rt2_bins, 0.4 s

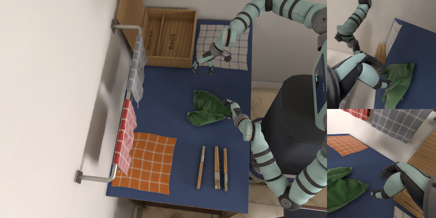R 533 -121 139, -3 38 -93, 100 9 0, 40, tips 13 13 104, 18 65 105, 4 66 105. L 418 26 75, 52 -22 -83, -17 92 -35, 36, tips 13 -15 105, 18 -63 105, 3 -63 105. Base. Camera 519 560 1364, 13 -37 -92, -99 -12 -9

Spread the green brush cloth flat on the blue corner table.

0 128 128 128 128 128 128 129 128 128 128 128 128 128 128 128 128 139 144 144 129 154 165 141 128 128 128 128 128 128 128 128 128 128 128 128
